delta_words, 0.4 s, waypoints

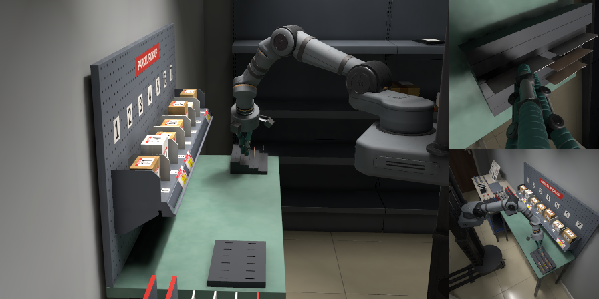R 72 633 2102, 3 88 47, -44 -41 80, 4. Camera 706, 0 29 96, 100 1 0

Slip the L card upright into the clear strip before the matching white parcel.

R left 82 up 130 near 41 tipaway 1 cw 1 tipleft 2 close 4
